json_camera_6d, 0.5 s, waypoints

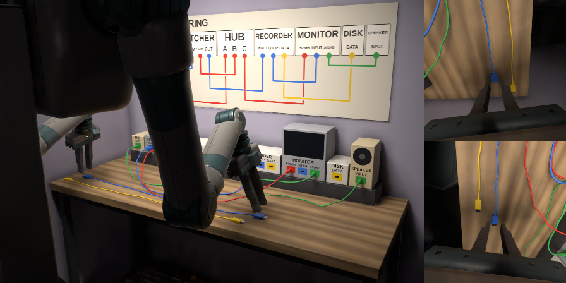R 137 183 1177, 34 92 21, 52 -37 77, 30. L -498 101 1573, -12 86 50, -55 36 -75, 29. Base. Camera 515, -3 -97 -24
{"right": {"position": [0.137, 0.183, 1.177], "rotation": [-0.787, 0.151, 0.598, 0.516, -0.370, 0.772], "gripper": 0.030}, "left": {"position": [-0.498, 0.101, 1.573], "rotation": [0.827, 0.366, -0.427, -0.550, 0.363, -0.752], "gripper": 0.029}, "base": [0.000, 0.000, 0.000]}

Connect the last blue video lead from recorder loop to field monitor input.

{"right": {"position": [0.134, 0.214, 1.190], "rotation": [-0.836, 0.178, 0.519, 0.478, -0.228, 0.848], "gripper": 0.030}, "left": {"position": [-0.486, 0.131, 1.580], "rotation": [0.817, 0.371, -0.442, -0.540, 0.221, -0.812], "gripper": 0.029}, "base": [0.000, 0.000, 0.000]}
